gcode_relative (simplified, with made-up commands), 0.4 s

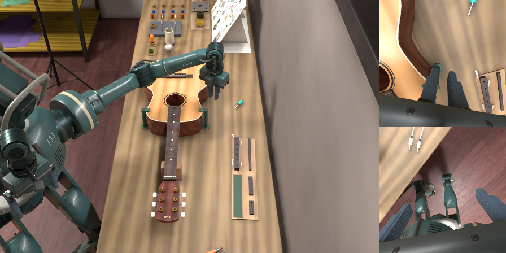R 324 -139 1152, 0 0 -100, 0 -100 0, 110. L 314 695 941, -1 0 -100, 100 5 -1, 17. Base. Camera 1122 -474 2132, -45 56 -69, 79 61 -2

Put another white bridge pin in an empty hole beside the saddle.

T2 G91 G1 X65.5 Y-15.3 Z-23.8 A0.4 B-0.2 C15.3 S17.0
